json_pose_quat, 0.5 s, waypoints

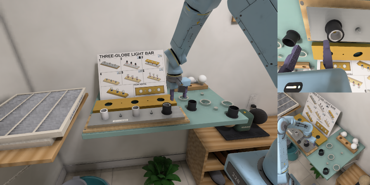R 290 -377 102, 1 0 -100, 97 26 1, 58. Camera 477 218 432, -4 -90 -43, -100 7 -6
{"arm": {"position": [0.290, -0.377, 0.102], "rotation": [0.001, 0.609, 0.793, 0.002], "gripper": 0.058}}

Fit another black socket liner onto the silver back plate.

{"arm": {"position": [0.190, -0.404, 0.078], "rotation": [0.001, 0.608, 0.794, 0.003]}}
